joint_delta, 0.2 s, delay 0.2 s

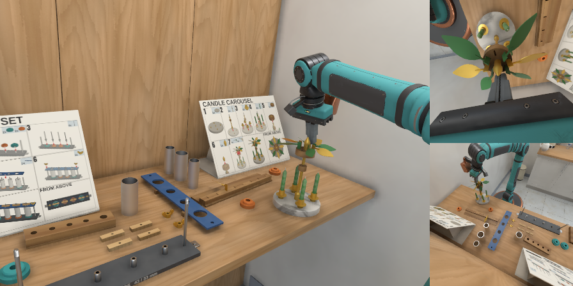R joints 27 -16 101 -16 89 69, 430 -261 225, -4 -29 -95, 99 -13 0, 1. Camera 56 700 517, 59 -74 -32, -77 -64 8

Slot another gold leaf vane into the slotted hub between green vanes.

R500500501500499500506
